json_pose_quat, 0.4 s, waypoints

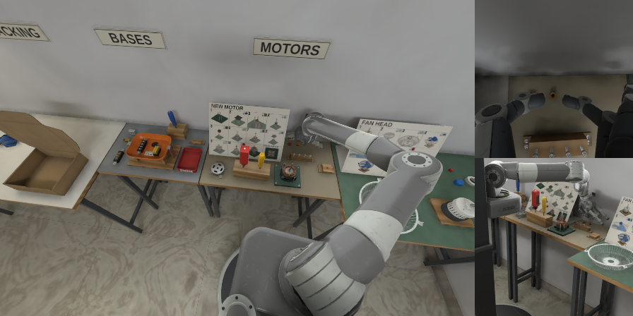R 784 -7 55, 44 0 -90, 6 -100 3, 28, tips 0 -27 158, 30 124 157, 0 25 160, -30 124 157. Base. Camera 9 175 908, 54 14 -83, 26 -97 0
{"arm": {"position": [0.784, -0.007, 0.055], "rotation": [0.008, 0.974, 0.031, 0.224], "gripper": 0.028, "thumb": [0.000, -0.027, 0.158], "index": [0.030, 0.124, 0.157], "middle": [0.000, 0.025, 0.160], "ring": [-0.030, 0.124, 0.157]}, "base": [0.000, 0.000, 0.000]}

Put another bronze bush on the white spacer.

{"arm": {"position": [0.785, -0.006, 0.015], "rotation": [0.003, 0.973, 0.030, 0.228], "index": [0.030, 0.125, 0.157]}}
